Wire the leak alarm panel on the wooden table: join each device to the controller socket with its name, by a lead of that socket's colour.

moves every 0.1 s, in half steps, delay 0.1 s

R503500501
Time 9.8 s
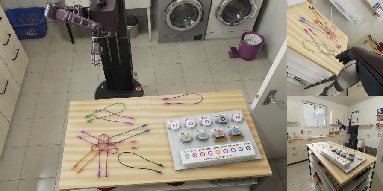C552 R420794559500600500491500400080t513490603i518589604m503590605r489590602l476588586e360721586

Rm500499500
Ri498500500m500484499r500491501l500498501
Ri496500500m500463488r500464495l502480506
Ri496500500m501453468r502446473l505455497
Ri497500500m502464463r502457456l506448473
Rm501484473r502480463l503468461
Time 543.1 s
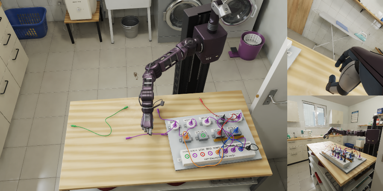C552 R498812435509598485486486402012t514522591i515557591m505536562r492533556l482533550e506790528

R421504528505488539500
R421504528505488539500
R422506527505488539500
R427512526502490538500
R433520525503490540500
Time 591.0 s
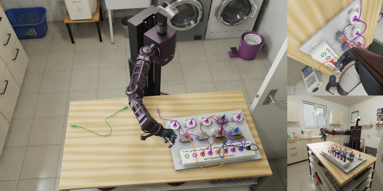C552 R525808410560542432538560570012t514522590i514557591m505537562r492534556l482533550e478789486

B474472500
B484483500
hold
hold
hold
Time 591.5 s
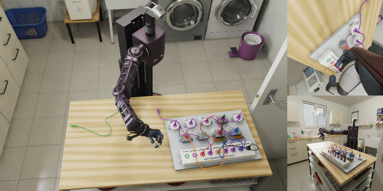C552 R512808410560541432538560570012t514522590i514557591m505537562r492534556l482533550e462789486

hold
hold
hold
hold
hold
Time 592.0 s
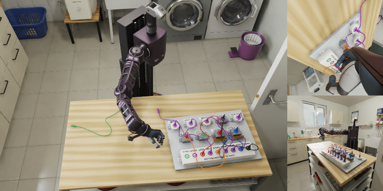C552 R513808410560542432538560570012t514522590i514557591m505537562r492534556l482533550e462789486

hold
hold
R500498512503502501500
R503498524506504501500
R503496540511508503500e457500510
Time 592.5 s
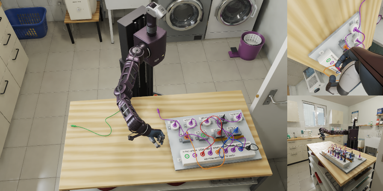C552 R513808411559543432538560570012t514522590i514557591m505537562r492534556l482533550e462789486

R503496555517512504500
R503496571522516505500
R504496580528520507500
R505496584530522507500
R506496583530524507500
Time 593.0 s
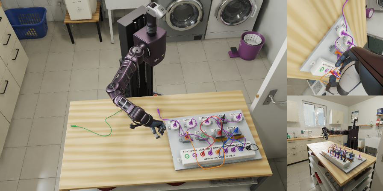C552 R514808426548556433546549574012t514522590i514557591m505537562r492534556l482533550e450789489

R505496581530524507500
R505496581531524509500
R505496581533522508500
R506496583532524506500
R505498581530524507500
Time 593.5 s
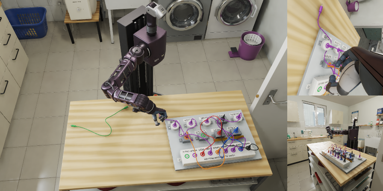C552 R514808446531576442558533574012t514522590i514557591m505537562r492534556l482533550e443788493

R504498580530524507500
R505498581533524508500
R505496581533524508500
R506496578530524507500
R506498578530522507500
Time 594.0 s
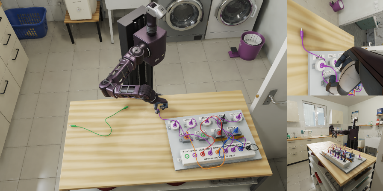C552 R515808466515590459572519567012t514522590i514557591m505537562r492534556l482533550e440788494

R506498578532524506500
R506500578533524508500
R503508571531524509500
R503518559530524507500
R503534543530524507500
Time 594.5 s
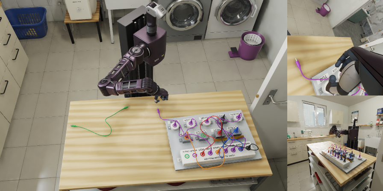C552 R515809485502598482583508555012t514522590i514557591m505537562r492534556l482533550e438787496

R502550527532524506500
R502566511532524506500
R501576502530524507500
R501580497529522508500
R502582496529524508500
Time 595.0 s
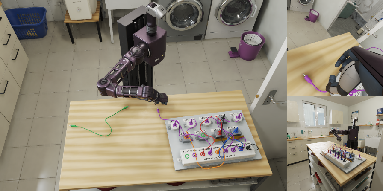C552 R515824491495600509593501537012t514522590i514557591m505537562r492534556l482533550e435789497

R502580496528522507500
R501576497525520506500
R500566500519516505500e506506494
R500554500515512505500
R500536500508508502500
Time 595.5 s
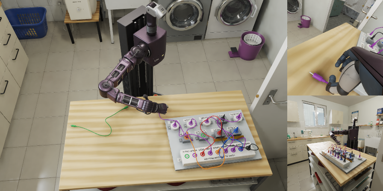C552 R515842490493595531598500521012t514522590i514557591m505537562r492534556l482533550e436793497

R501524502
R501510502
hold
R501500502
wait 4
R503500501
hold
hold
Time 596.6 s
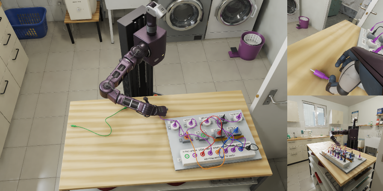C552 R515847490494594533598500519012t514522590i514557591m505537562r492534556l482533550e437793496

hold
R498504508t500501500i500499500
R495510515501498502500t501505499i501495499m500500499r500500498l501500499
R490518522t500502500i500498500m500499500r500500499l501500500
R490524525500496500500t501506498i501494498m500500498r500500498l501500499
R492528521t500501500i500498500m500500501r500500501l500500501
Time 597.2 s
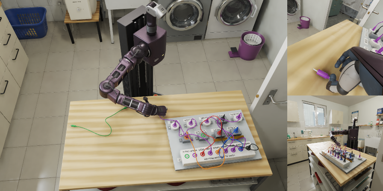C552 R514849492493594534598500520008t515525590i515554591m505536562r492534555l482533549e436794497

R497528514t500499501i500501501
R499524506
R501518502
Rt500499500
hold
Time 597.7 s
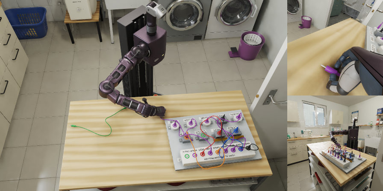C552 R513855495493594533598500521008t515525590i515555592m505536563r492534555l482533550e436795497

hold
Rt500505500i500495500
hold
hold
Ri501495500
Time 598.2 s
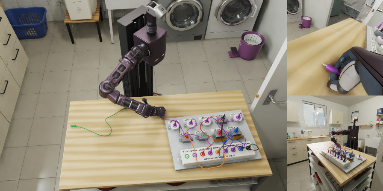C552 R513855495493594533598500521003t515528590i515551592m505536563r492534556l482533550e436795497

Rt500499499i500498499
Rt500503497i501494496m500500498r500500498l500500498
Rt501509495i502491494m500500497
Rt501506497i501494497r500500497l501500498
Rt500504499i500497500m500500497l501500498
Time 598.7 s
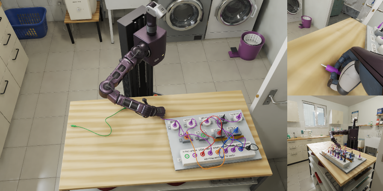C552 R513855495493594533598500521001t515529589i516548590m505536560r492534554l482533549e436795497

Rt501504499r500500498
Rm500500497r500500498l500500498
Rt501505499i501495498r500500498l500500498
hold
R501498502t500506498i501494497m500500497r500500498l500500498
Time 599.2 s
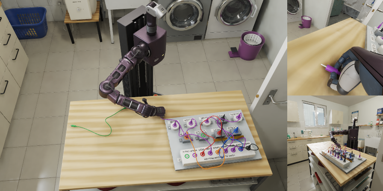C552 R513855495493594533598500521001t515528590i515548591m505537557r492533551l482533546e436795497

R501488502t500507497i501493497r500500498
R501472502497500499500t501507497r500501498l500501498
R501450502493498497500t501508497i501492497m500501498
R504430502488498496500
R507406503480496491500
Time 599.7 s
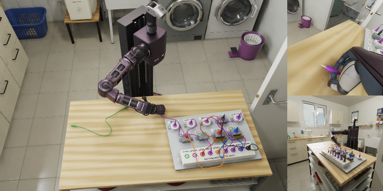C552 R513849495494595531598499522001t514529590i515548592m505537553r492534548l482534543e435793498

R508392502477496489500i502492496r500501499l500501499
R507384500473496486500
R509384499470494486500t502509495i502491494
R511386498468494487500t502511495i501489493r499501499
R512388497470494486500t503512494i502488492
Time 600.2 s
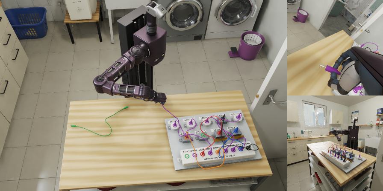C552 R515822494503600508596495526001t514529590i516548592m505538553r492535547l482535542e430788501

R516400488470494486500t502514493i501487491
R523418476470494486500t503515492i500485490
R532442457467494485500t503516491
R541464437467494485500
R547486420467494485500
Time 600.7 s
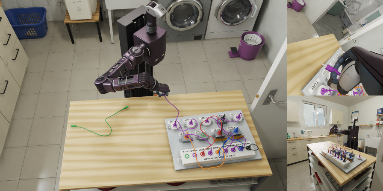C552 R521801486516597482594491533000t515529590i515547592m505538553r491536547l482535542e433786499

R552502409467496485500
R554510404467496485500
R555512403467496485500
R555510403467494485500
R555510403467494485500
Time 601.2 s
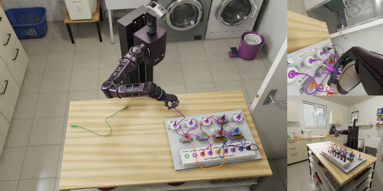C552 R534801463529586458591489540000t515529590i515547592m505538553r491536547l482535542e443788493

R555510403467496485500
R554512404466496486500
R554512404466496486500e548496482
R555512403466494486500e555492483
R553510402466496483500
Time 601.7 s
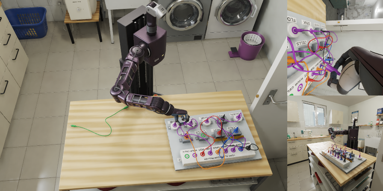C552 R547804438541568439588490547000t515529590i515547592m505538553r491536547l482535542e456792487

R554514404466496483500
R548522410467496485500
R542532423468496487500
R531546443471496487500
R521556461477498489500
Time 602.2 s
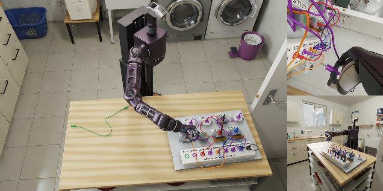C552 R559808415551544426584492554000t515529590i516547592m505538553r491536547l482535542e475797484

R509564480484500493500
R503564493491500496500t501511495i502489493r500501500
R501556502494500499500t501506497i501493496
R500544504
R500530504
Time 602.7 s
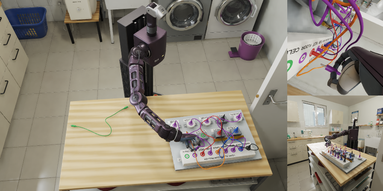C552 R562822411554534423583494555001t515529590i516548592m505538553r491536547l482535542e482807486

R500520504
R500508504
hold
R499498503
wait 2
R501502502498500501500
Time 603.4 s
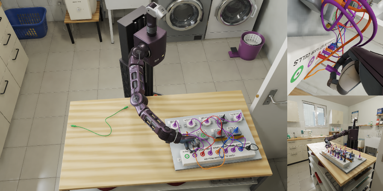C552 R561826411553534423583494555001t515529590i515548592m505538553r491536547l482535542e483810487

R503508498498500504500
R504516495498500504500
R504518495496500505500
R503514498
R501506502
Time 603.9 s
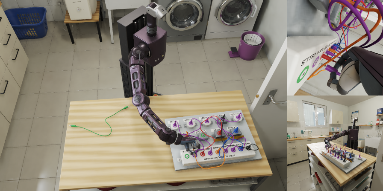C552 R562829410553534422583497555001t515529590i515548592m505538553r491536547l482535542e486810487

R499502503
hold
hold
hold
hold
hold
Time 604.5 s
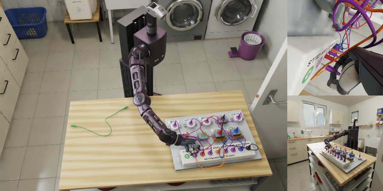C552 R562831409552534422583498555001t515529590i515548592m505538553r491536547l482535542e487811487

R500496504
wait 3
R498500504
R499504503
R499506503
R500506504
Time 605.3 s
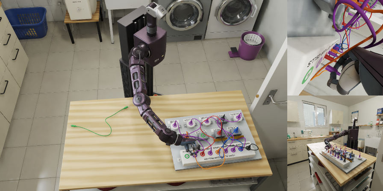C552 R562831409552534422583498555001t515529590i515548592m505538553r491536547l482535542e487811487

R499506506
R499506506
hold
R500500504
hold
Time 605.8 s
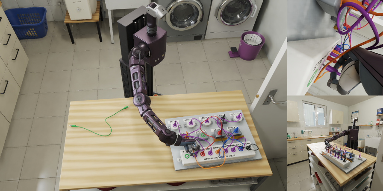C552 R562833410552534422583498555001t515529590i515548592m505538553r491536547l482535542e487812487

hold
R499502503
R499504503t501508497i502492495
R499506503t501510496i502490494
R499508503t502511495i503489493
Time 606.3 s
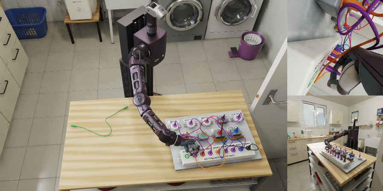C552 R562833410552534422583498555001t515529590i515548592m505538553r491536547l482535542e487812487

R499508503t502513494i502487491
R499508503t502514493i503486491
Rt503516492i504485490
hold
hold
